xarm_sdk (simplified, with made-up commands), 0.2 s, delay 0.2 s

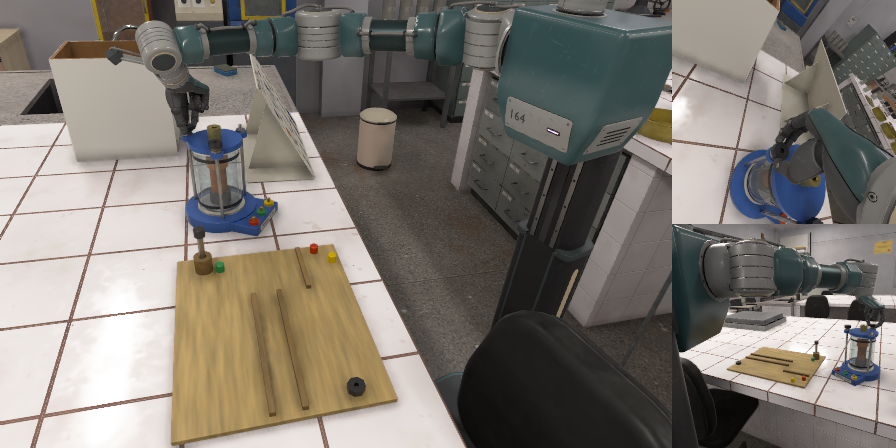R 563 -539 222, 0 -1 -100, -59 -81 1, 20, tips 13 29 124, 24 64 125, 6 64 126, -10 43 56, -22 42 51. Base. Camera 785 510 644, -43 -72 -55, -87 49 4
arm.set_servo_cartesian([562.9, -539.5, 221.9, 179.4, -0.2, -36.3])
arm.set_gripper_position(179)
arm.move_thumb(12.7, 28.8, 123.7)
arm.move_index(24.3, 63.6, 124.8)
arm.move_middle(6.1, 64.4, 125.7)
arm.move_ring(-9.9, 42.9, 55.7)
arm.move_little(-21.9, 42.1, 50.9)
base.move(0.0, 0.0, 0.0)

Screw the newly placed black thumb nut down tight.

arm.set_servo_cartesian([563.3, -539.9, 221.7, 179.6, 0.0, -36.3])
arm.set_gripper_position(48)
arm.move_thumb(22.2, 57.6, 112.8)
arm.move_index(21.3, 49.6, 119.8)
arm.move_middle(5.6, 47.4, 117.7)
arm.move_ring(-10.0, 43.2, 55.5)
arm.move_little(-21.5, 42.1, 50.8)
base.move(0.0, -0.1, 0.0)
